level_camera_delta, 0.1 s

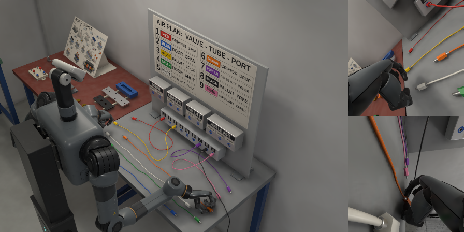R 172 1479 1106, 48 66 -57, 86 -22 47, 2, tips 17 32 106, 25 56 108, 6 45 64, -14 42 57. L -393 1436 1655, -14 98 14, -54 5 -84, 9, tips 17 -29 108, 25 -64 109, 6 -44 75, -13 -40 67. Base. Camera 1485, 0 63 77, 100 0 0

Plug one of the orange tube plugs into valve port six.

R499483505499496504498t503514495i499489494m500500501r500500500 L501500500500500500499t500500500i500500500m500500500r500500500 B500500500
